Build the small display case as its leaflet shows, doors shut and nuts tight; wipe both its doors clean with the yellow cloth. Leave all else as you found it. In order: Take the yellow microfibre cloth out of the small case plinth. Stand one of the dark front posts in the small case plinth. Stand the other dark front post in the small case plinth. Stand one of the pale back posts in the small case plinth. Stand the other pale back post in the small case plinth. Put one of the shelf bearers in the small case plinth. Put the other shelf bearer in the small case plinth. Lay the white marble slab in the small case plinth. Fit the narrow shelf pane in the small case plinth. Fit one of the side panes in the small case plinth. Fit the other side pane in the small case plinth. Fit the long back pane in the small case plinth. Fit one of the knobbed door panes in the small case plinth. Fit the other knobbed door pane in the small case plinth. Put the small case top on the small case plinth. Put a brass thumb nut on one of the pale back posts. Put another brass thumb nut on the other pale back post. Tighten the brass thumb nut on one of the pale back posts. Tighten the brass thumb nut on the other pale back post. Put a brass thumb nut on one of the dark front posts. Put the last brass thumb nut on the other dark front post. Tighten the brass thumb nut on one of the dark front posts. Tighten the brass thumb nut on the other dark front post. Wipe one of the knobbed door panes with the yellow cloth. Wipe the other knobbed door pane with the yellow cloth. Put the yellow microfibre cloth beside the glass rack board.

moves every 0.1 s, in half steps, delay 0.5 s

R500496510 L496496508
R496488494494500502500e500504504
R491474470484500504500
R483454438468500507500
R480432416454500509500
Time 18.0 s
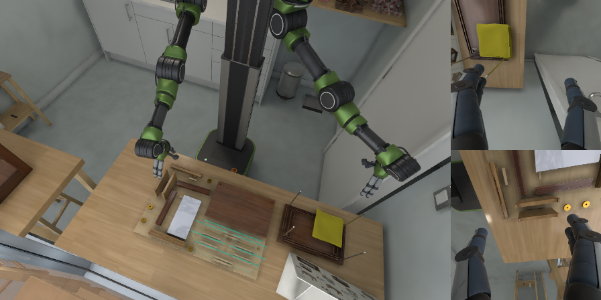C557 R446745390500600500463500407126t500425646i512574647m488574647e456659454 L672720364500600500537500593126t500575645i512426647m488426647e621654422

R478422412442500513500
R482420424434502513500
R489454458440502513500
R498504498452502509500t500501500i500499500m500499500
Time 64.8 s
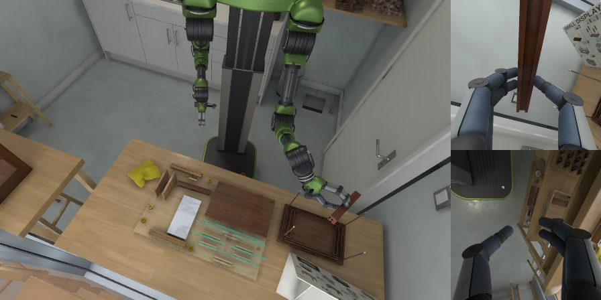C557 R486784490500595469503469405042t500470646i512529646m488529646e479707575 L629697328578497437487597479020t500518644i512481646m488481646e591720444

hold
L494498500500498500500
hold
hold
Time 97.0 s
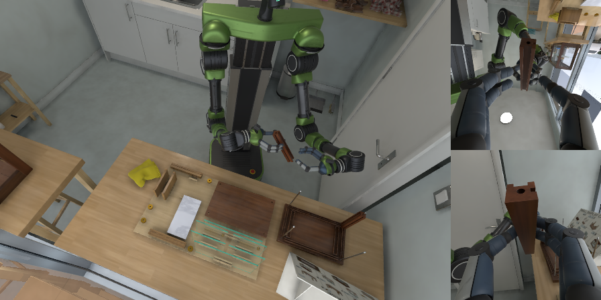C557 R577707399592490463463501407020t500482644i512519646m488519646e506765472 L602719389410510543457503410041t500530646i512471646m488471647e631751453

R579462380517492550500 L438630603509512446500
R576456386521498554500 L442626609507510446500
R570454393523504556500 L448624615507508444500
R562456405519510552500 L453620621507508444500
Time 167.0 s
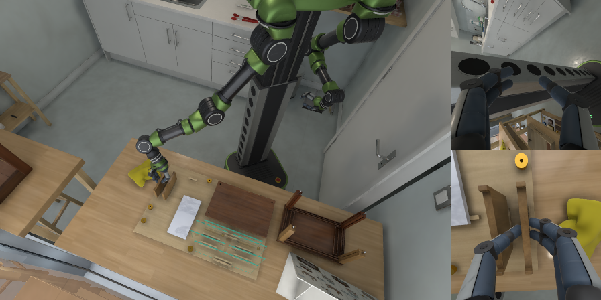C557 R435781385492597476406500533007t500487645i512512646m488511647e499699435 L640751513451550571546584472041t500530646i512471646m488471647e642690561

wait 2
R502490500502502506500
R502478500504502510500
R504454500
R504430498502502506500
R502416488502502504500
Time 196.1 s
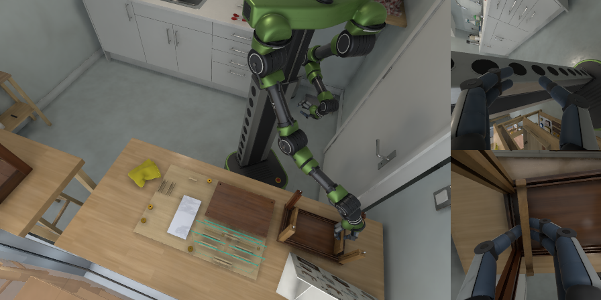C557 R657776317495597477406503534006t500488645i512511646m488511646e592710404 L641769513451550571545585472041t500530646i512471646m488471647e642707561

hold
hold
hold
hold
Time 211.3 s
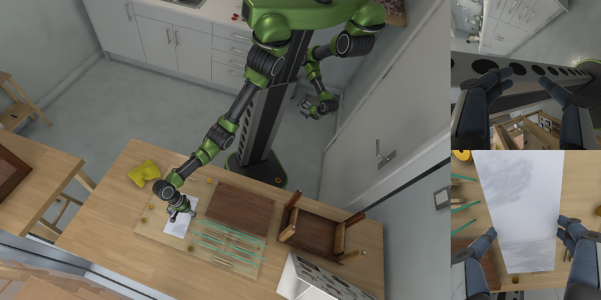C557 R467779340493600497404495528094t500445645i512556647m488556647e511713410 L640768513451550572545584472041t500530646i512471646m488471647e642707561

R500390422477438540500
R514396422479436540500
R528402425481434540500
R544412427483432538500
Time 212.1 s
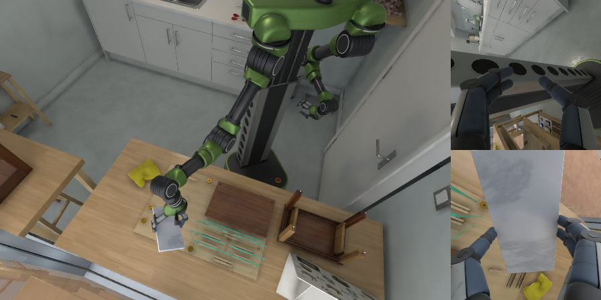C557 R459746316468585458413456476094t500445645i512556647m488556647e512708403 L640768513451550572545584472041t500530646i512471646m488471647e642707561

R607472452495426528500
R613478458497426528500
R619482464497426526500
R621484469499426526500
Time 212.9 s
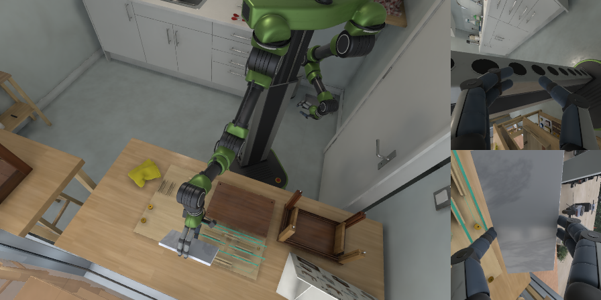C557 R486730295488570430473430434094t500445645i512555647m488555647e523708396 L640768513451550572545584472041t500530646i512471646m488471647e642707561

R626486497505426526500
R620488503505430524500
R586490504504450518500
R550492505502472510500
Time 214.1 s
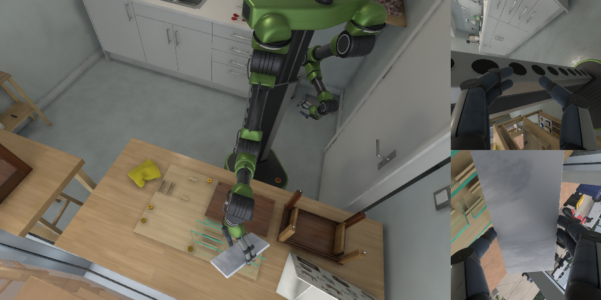C557 R530728290527576440555437445094t500445645i512555647m488555647e540709391 L640768513451550572545584472041t500530646i512471646m488471647e642707561

R626494523507428528500
R623492527507428528500
R623490531507428528500
R623490533507428528500
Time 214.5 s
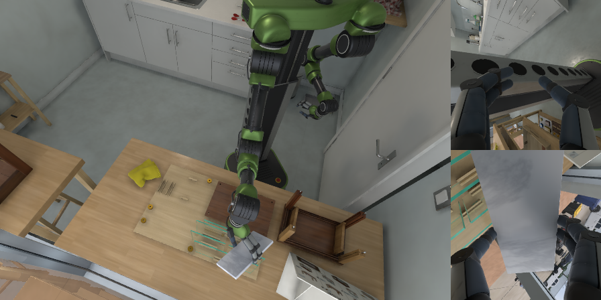C557 R538728291531578446566441453094t500445645i512555647m488555647e542709391 L640768513451550572546584472041t500530646i512471646m488471647e642707561

R623490535507428530500
R621490539507428530500
R621490541507426530500
R621490545507428530500
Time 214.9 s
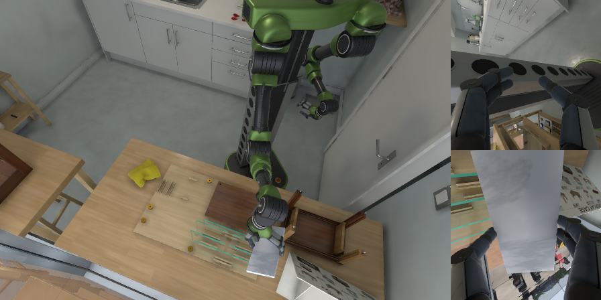C557 R558728294537585463587455482094t500445645i512555647m488555647e552709390 L640768513451550572545585472041t500530646i512471646m488471647e642707561

R621490547505428530500
R623490551505428530500
R625490553503428528500
R627492557503428528500
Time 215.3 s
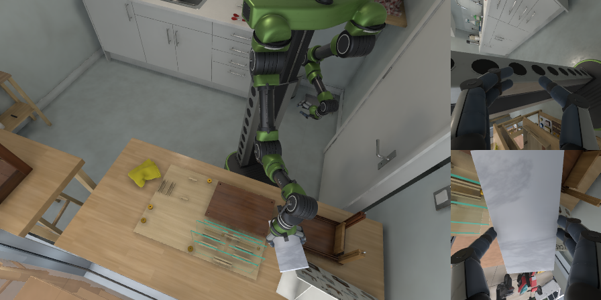C557 R577727300533593481594470518094t500445645i512555647m488555647e562709390 L640768513451550572545585472041t500530646i512471646m488471647e642707561

R629496561503428528500
R631500565503428528500
R627506563501434524500
R617514558500442520500
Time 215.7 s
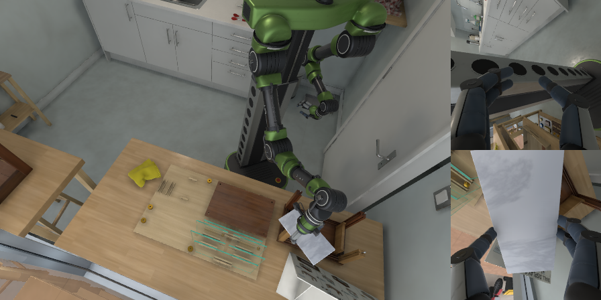C557 R597727308521598496582485554094t500445645i512555647m488555647e573708392 L641768513451550572545585472041t500530646i512471646m488471647e642707561

R589534546500458512500
R559556533500472508500
R530580521
R512592510
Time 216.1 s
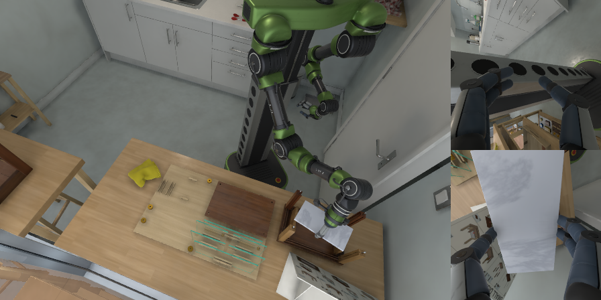C557 R617727318505600503556495583094t500445645i512555647m488555647e585708397 L641768513451550572545585472041t500530646i512471646m488471647e642707561

R500602504
R498602502498498498500
R498602502
R498596502
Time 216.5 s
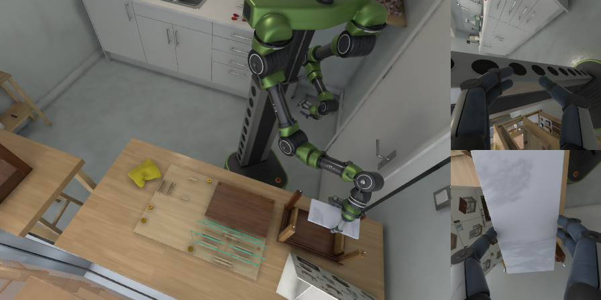C557 R632734325496600503535498594094t500445645i512555647m488555647e592710403 L641769513451550572545585472041t500530646i512471646m488471647e642707561

R498582502
R498566502
R498538502
hold
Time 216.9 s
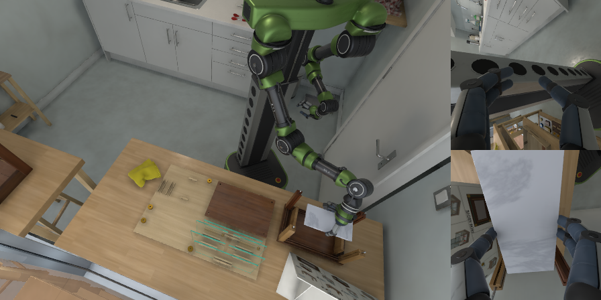C557 R632751325496600503533498594094t500445645i512555647m488555647e590713407 L641768513451550572545585472041t500530646i512471646m488471647e642707561

hold
hold
R498496502
hold
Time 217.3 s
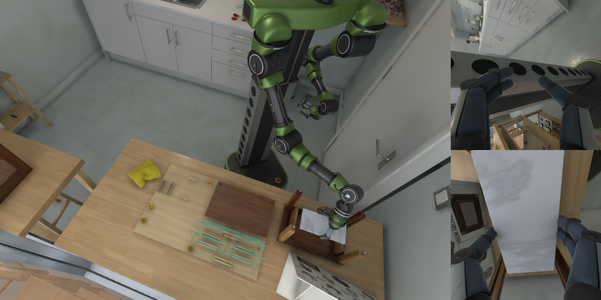C557 R633765325496600503533499594094t500445645i512555647m488555647e588715409 L641768513451550572545585472041t500530646i512471646m488471647e642707561

hold
hold
R496496502
hold
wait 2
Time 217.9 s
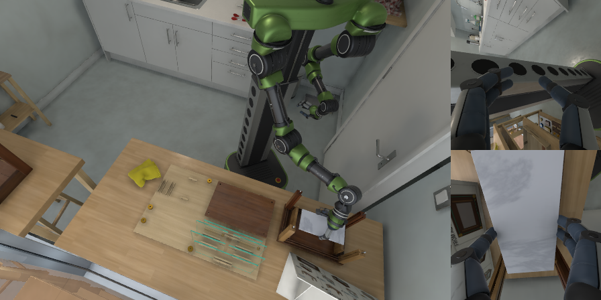C557 R632766325496600503533499594094t500445645i512555647m488555647e588716409 L641768513451550572545585472041t500530646i512471646m488471647e642707561

R498506504502500502500
R498520504
R498538504
R498550502
R498560504
R498564502
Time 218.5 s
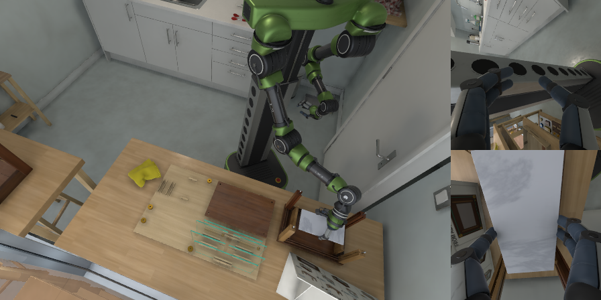C557 R632766325496600503533499594094t500445645i512555647m488555647e588716410 L641768513451550572545585472041t500530646i512471646m488471647e642707561

R498566502
R498562502
R500552502
R500540502
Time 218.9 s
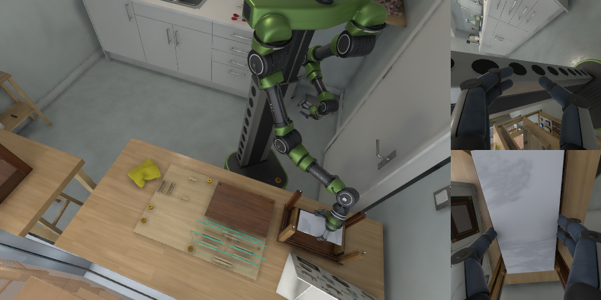C557 R632772326495600504533498594094t500445645i512555647m488555647e588716409 L641769513451550572545585472041t500530646i512471646m488471647e642707561

R500524502
hold
hold
hold
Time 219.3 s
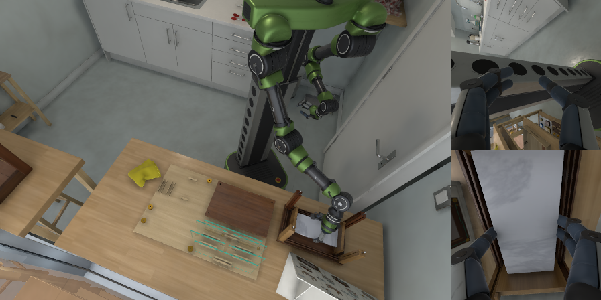C557 R632783326495600504533498594094t500445645i512555647m488555647e589715409 L641768513451550572545585472041t500530646i512471646m488471647e642707561

hold
R498498502500500498500
R498502502
R498506500
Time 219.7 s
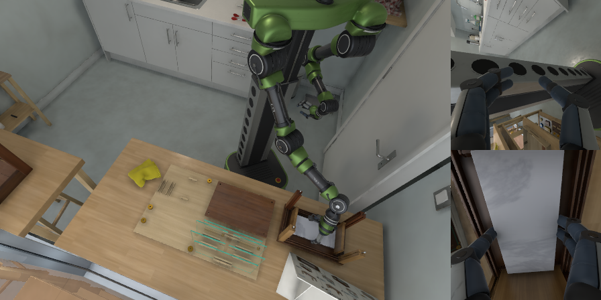C557 R632789326495600504533498594094t500445645i512555647m488555647e589714408 L641768513451550572545585472041t500530646i512471646m488471647e642707561

R498508502498500498500
R498508500
R498508502
R498508502
R498494502
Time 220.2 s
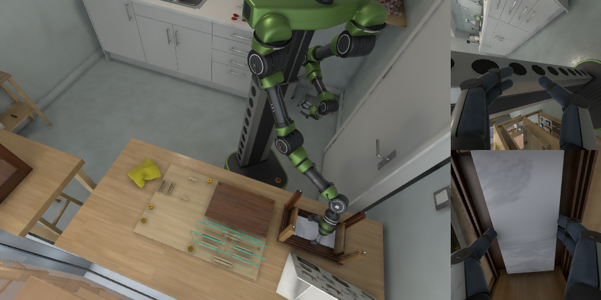C557 R632790326496600504533498594094t500445645i512555647m488555647e589714408 L641768513451550572545585472041t500530646i512471646m488471647e642707561

hold
R498494502
hold
hold
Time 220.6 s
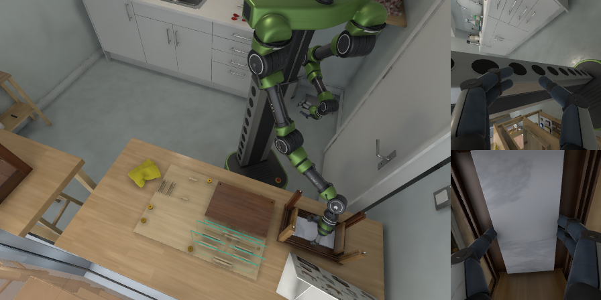C557 R632792326497600503533499594094t500445645i512556647m488556647e589714408 L641768513451550572545585472041t500530646i512471646m488471647e642707561

hold
R500498502t500522500i500484501m500483501
Rt500505500i500496500m500496500
Rt500499500i500501500m500501500
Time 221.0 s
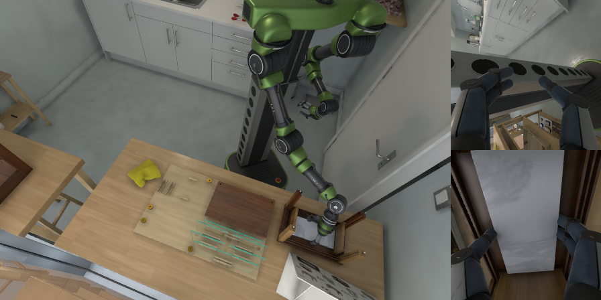C557 R632792326497600503533499594094t500445645i512556647m488555647e589714408 L641769513451550572545585472041t500530646i512471646m488471647e642707561

Rt500497500i500502500m500502500
Rt500497500i500503500m500503500
Rt500494500i500505500m500505500
Rt500492500i500507500m500507500
Ri500505500m500505500
hold
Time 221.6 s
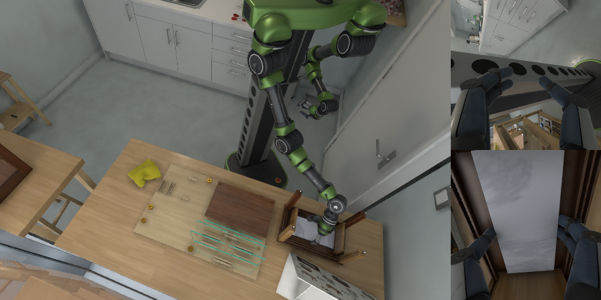C557 R632792326497600503533499594097t500443645i512557647m488558646e589714408 L641768513451550572545585472041t500530646i512471646m488471647e642707561

hold
hold
hold
hold
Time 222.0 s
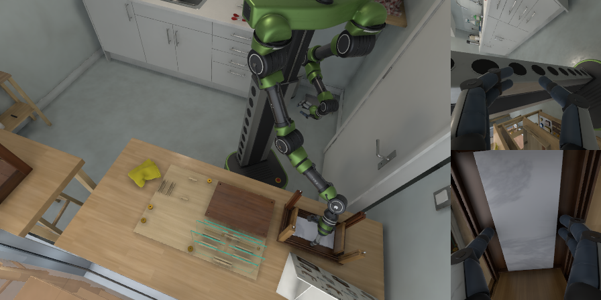C557 R632791326497600503533498594111t500436645i512564647m488564647e589714408 L641769513451550572545585472041t500530646i512471646m488471647e642707561

hold
R498486502
R498470500
R498450500
R498436500
R486430498502502502500
R470426495
R438424491504502504500
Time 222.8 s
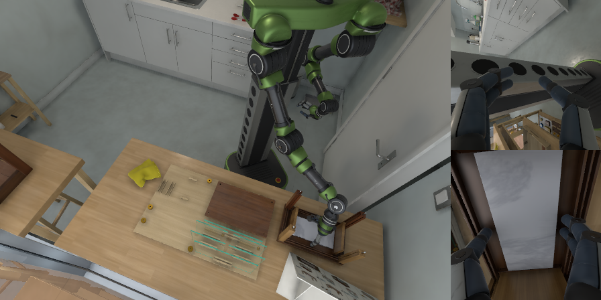C557 R632791326497600503533498594114t500434645i512565647m488565647e589714408 L641769513451550572545585472041t500530646i512471646m488471647e642707561

R408420486504502502500
R380414481504500500500
R360410479504498498500t500505500i500496500m500496500
R346416483502496496500t500513500i500489500m500488500
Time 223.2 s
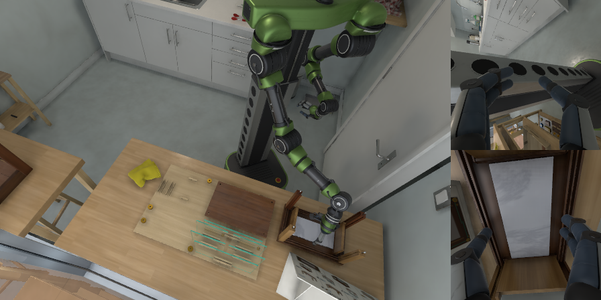C557 R631781325496600503534498594114t500434645i512565647m488565647e588716409 L641769513451550572545585472041t500530646i512471646m488471647e642707561

R338426489500494494500t500513500i500489500m500488500
R338448505500494492500t500513500i500489500m500488500
R343466523500494492500t500513500i500489500m500488500
R365482533500494494500t500513500i500489500m500488500
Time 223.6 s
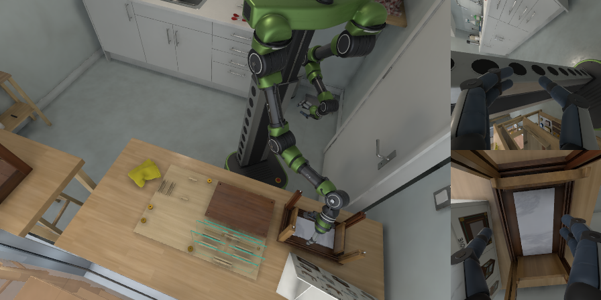C557 R617768322496600505534497594114t500434645i512565647m488565647e582719410 L641769513451550572545585472041t500530646i512471646m488471647e642707561

R393490536500494496500t500513500i500489500m500488500
R433494527t500512500i500488500m500488500
R466496515t500512500i500488500m500488500
Rt500512500i500488500m500488500
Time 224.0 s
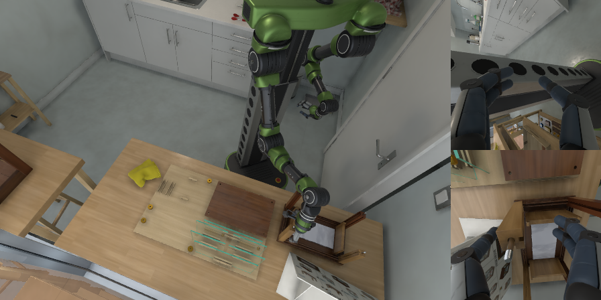C557 R591757321499600505531495595085t500449645i512552647m488551647e570723412 L641768513451550572545585472041t500530646i512471646m488471647e642707561

Rt500512500i500488500m500488500
Rt500512500i500488500m500488500
Rt500505500i500487500m500488500
Rt500505500i500494500m500495500
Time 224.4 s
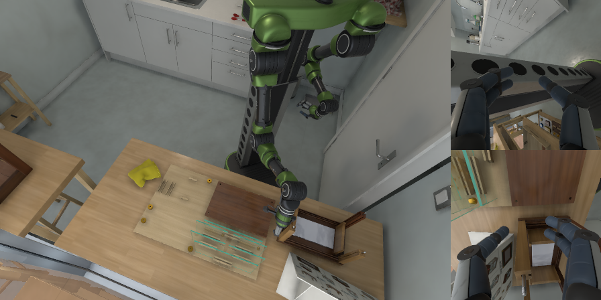C557 R575755325502600505528494596055t500465645i512538647m488536647e561728418 L640768513451550571545584472041t500530646i512471646m488471647e642707561

Rt500503500i500494500m500495500
Rt500505499i500496499m500497499 B495494500
Rt500501500i500497500m500498500 B487485499
R494498504500500498500t500505499i500496499m500496499 B481478499
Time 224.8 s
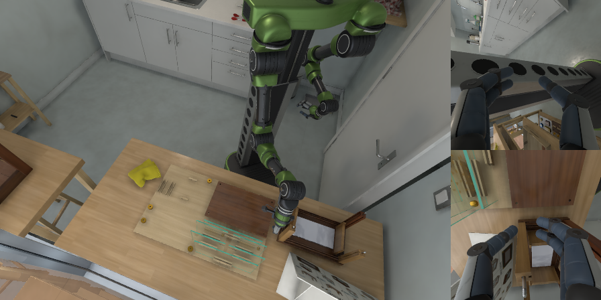C557 R574755325502600506528494596027t500479645i512524647m488522647e561728418 L641768513451550572545585472041t500530646i512471646m488471647e642707561

Rt500499500i500499500m500499500 B484481499
B492490499
hold
R518502492
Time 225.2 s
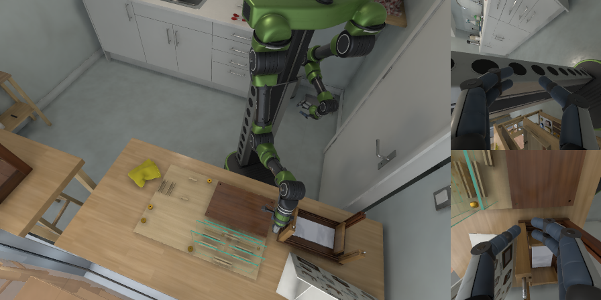C557 R573755326501600506528494596016t500484645i512517647m488516646e560728419 L640769513451550572545585472041t500530646i512471646m488471647e641707561

Rm500501500
hold
hold
hold
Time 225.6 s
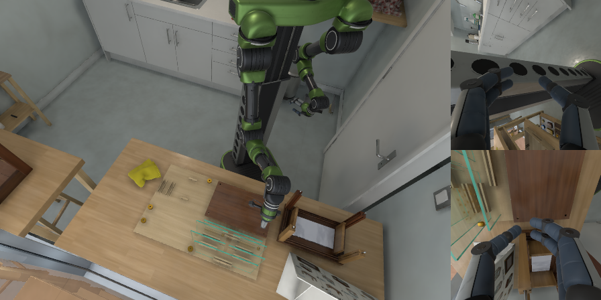C557 R561755330503600505529494596014t500484645i512515646m488514646e551728422 L629768518452551572546584471041t500530646i512471646m488471647e633707564

hold
hold
hold
hold
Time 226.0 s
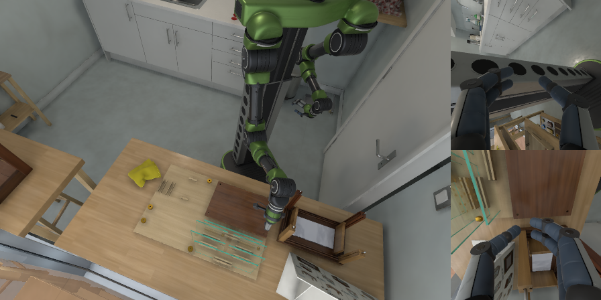C557 R565756328502600506528494596015t500483645i512515646m488515646e551728422 L632769516451550572545585472041t500530646i512471646m488471647e633707564

hold
hold
R492498504
R468496511498500500500
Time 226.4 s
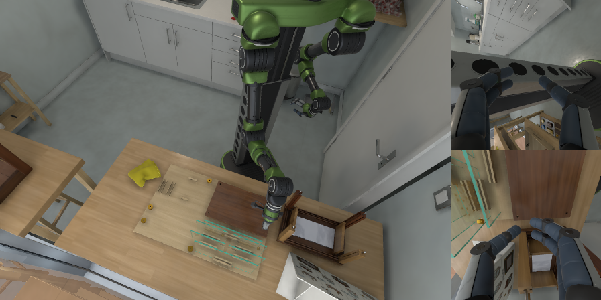C557 R564755329502600506529494596015t500483645i512515646m488515646e551728422 L631768517452550572545584472041t500530646i512471646m488471647e633707564

R438496521496502498500
R393494534494504500500
R361496541492506500500
R349506533492506504500
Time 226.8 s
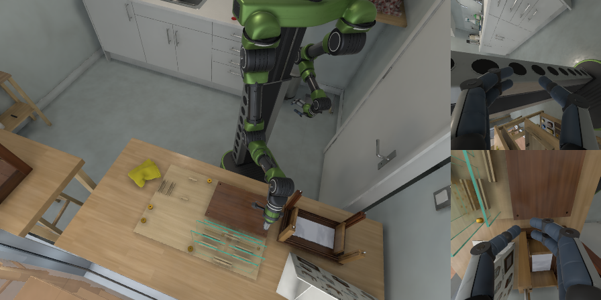C557 R564755329502600506528494596015t500483645i512515646m488515646e551728422 L631768516451550572545585472041t500530646i512471646m488471647e633707564

R362520517494506506500
R400532492496506506500
R441538475
R473528475
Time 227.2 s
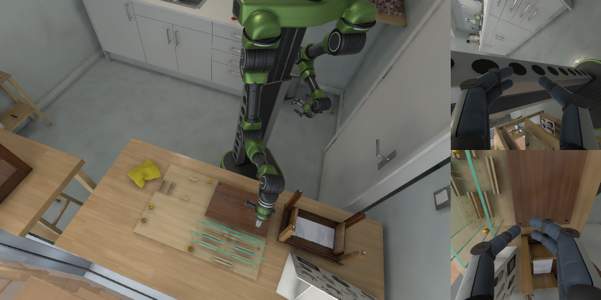C557 R553755332503600504530496595015t500483645i512515646m488515646e548729425 L631768516451550572545585472041t500530646i512471646m488471647e633707564

hold
hold
hold
R500498502
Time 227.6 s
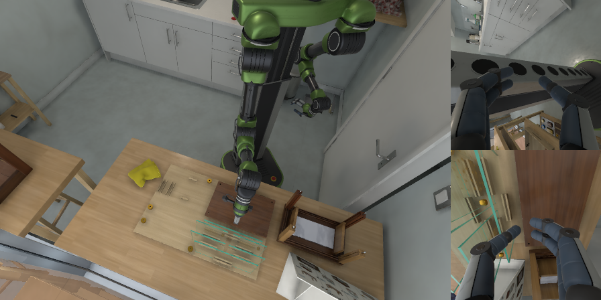C557 R532758333501600500533499594015t500483645i512515646m488515646e542732431 L631768517452550572545584472041t500530646i512471646m488471647e633707564

hold
hold
hold
R502500500
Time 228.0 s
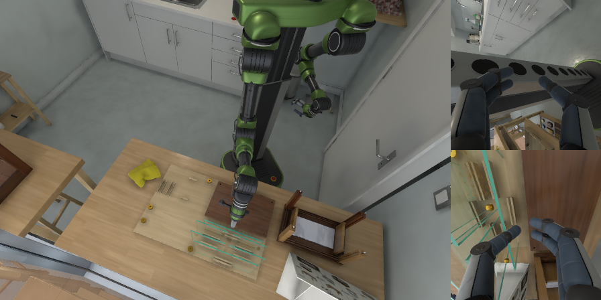C557 R530761330500600500533500594015t500483645i512515646m488515646e541731429 L631768516451550572545585472041t500530646i512471646m488471647e633707564

hold
R502498500
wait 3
R498502494
R496506486
R493510474
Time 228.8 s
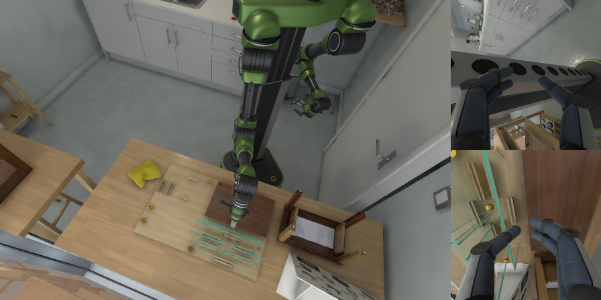C557 R530761330500600500533500594015t500483645i512515646m488515646e541731429 L631768516452550572545584472041t500530646i512471646m488471647e633707564

R489514466
R485518458498498500500
R483520456
R487526464
R491532476
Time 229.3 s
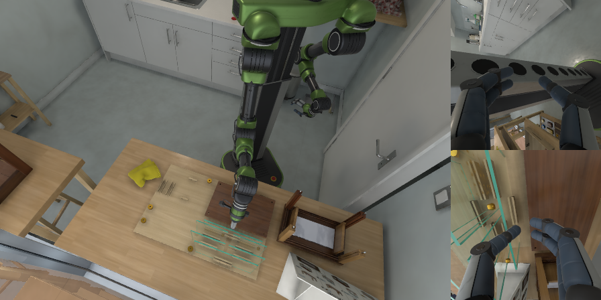C557 R530762329500600500533500594015t500483645i512515646m488515646e541731428 L631768516452550572545584472041t500530646i512471646m488471647e633707564

R496534488
R498530498
R500518502500500502500
hold
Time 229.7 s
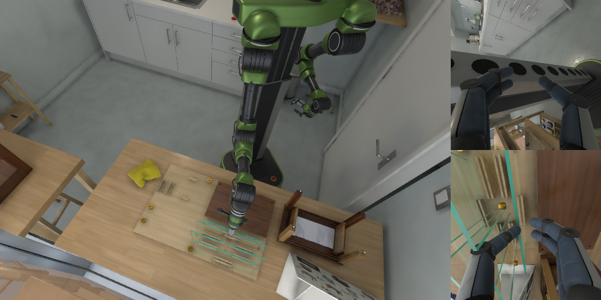C557 R528765322500600500533500595015t500483645i512515646m488515646e540729423 L631768516452550572545585472041t500530646i512471646m488471647e633707564

R500502502
Rt500503500i500496500m500497500
Rt500504500i500495500m500496500
Rm500496500
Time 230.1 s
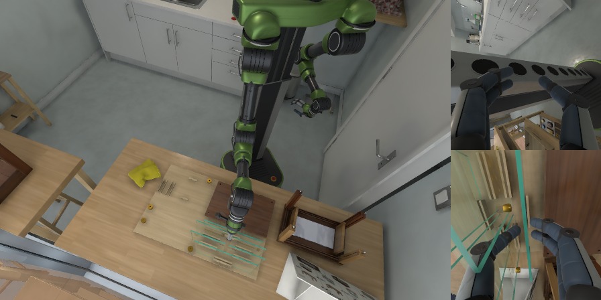C557 R527770319500600500533500595015t500483645i512515646m488515646e540728421 L631768516452550572545585472041t500530646i512471646m488471647e633707564

Rt500504500i500495500m500496500
Rt500504500i500495500m500496500
Ri500495500m500496500
Rt500499500i500499500m500496500
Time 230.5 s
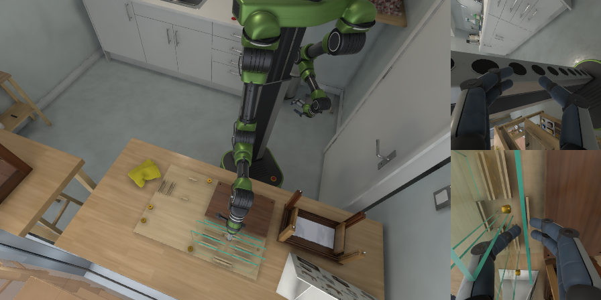C557 R527771320500600500533500595013t500484645i512513647m488514646e540728421 L631768516452550572545585472041t500530646i512471646m488471647e633707564

Rt500499500m500495500
Rt500505498i500495498m500497499
Rt500517492i500487494m500491495
Rt500525486i500480490m500484491
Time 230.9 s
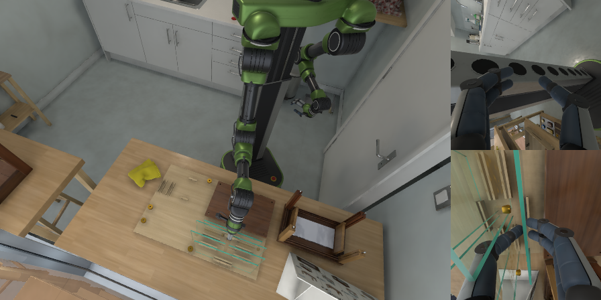C557 R527771320500600500533500595004t500489645i512509647m488510646e540728421 L631768516452550572545585472041t500530646i512471646m488471647e633707564

Rt500526484i500478488m500481489
Rt500525486
Rt500524486
hold
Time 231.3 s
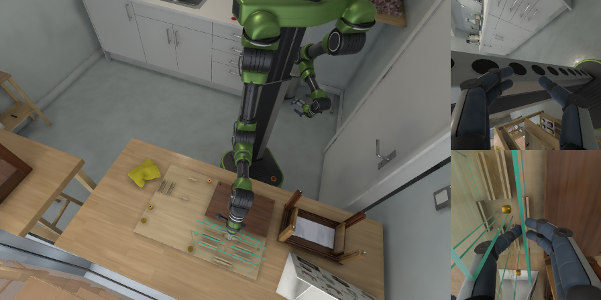C557 R527771320500600500533500595002t500488645i512507647m488507647e540728421 L631768516452550572545585472041t500530646i512471646m488471647e633707564

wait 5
R500494502
hold
hold
R500486502506500496500
R500476502514500494500
R502456506514500494500
R508442518
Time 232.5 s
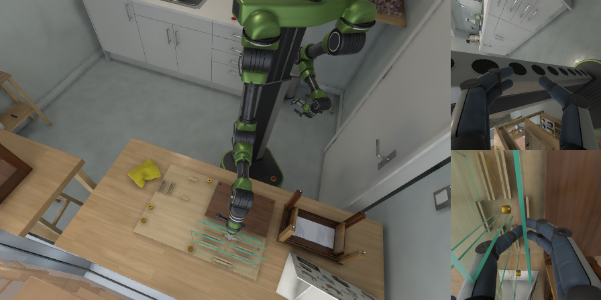C557 R527771320500600500533500595000t500491644i512507646m488507646e540728421 L631768516452550572545585472041t500530646i512471646m488471647e633707564

R515438542
R525444563
R533442561496506496500
R539432545492512490500
